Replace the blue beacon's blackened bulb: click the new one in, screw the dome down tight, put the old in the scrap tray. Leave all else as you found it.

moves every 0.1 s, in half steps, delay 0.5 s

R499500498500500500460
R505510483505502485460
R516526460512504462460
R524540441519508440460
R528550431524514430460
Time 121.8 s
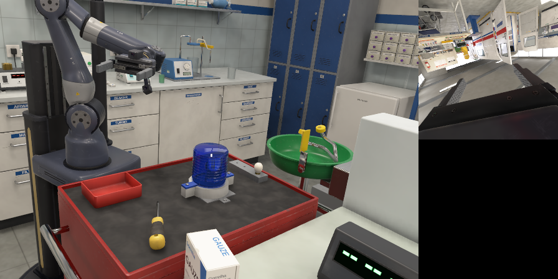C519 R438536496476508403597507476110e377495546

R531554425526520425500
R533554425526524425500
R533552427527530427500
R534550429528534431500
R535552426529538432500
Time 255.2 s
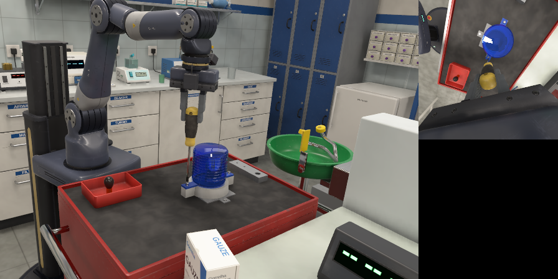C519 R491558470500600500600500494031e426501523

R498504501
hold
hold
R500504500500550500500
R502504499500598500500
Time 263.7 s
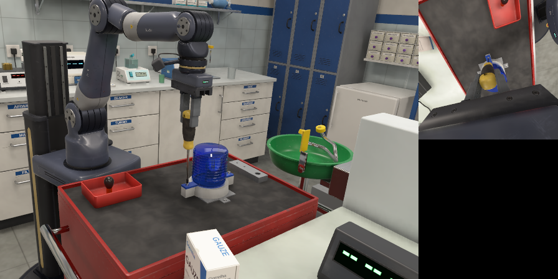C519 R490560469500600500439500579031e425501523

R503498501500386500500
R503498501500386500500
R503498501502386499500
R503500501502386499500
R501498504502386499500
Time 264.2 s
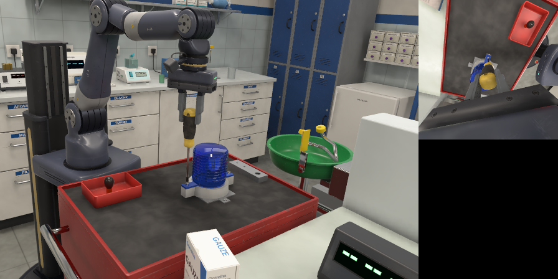C519 R490559468500600500401500516031e426501522

R500498506502386499500
R499498504501388497500
R499498504501388497500
R498498505500388500500
R496498506500386500500
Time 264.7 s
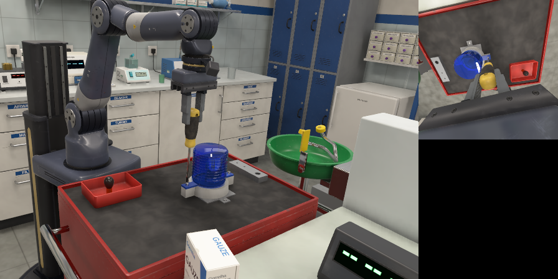C519 R492559468500600500440500420031e427502522

R496498506502386499500
R495498504502384499500
R494500502501386497500
R494500502501386497500
R494498502500388500500
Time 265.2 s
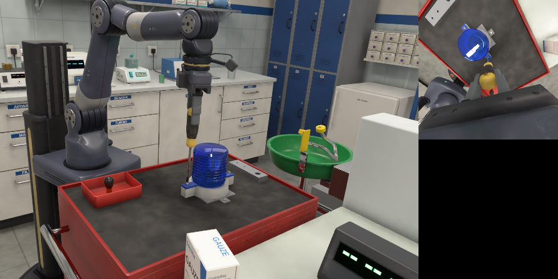C519 R492559469500600500542500409031e427502523

R494498500500386500500
R494500500502394499500
R496508499502434499500
R496514499500476500500
hold
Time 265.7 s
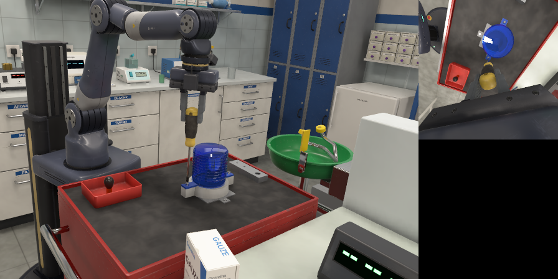C519 R491559470500600500600500494031e426501523

R498504501500500500500
hold
hold
R500504500500548500500
R503504501500596500500
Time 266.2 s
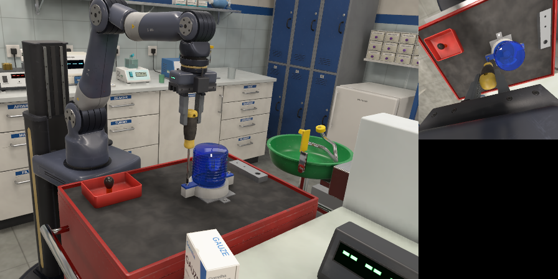C519 R490560470500600500579500562031e425501524

R504504499498614501500
R504504499498614501500
R503504497498618501500
R503504497498618501500
R502504495498616501500
R501504496498616501500
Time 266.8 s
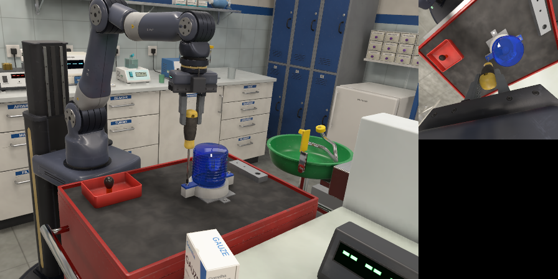C519 R491560470500600500595500531031e425501524

R501504496498616501500
R498504494498616501500
R498504494498616501500
R496504495498618501500
R496504495498616501500
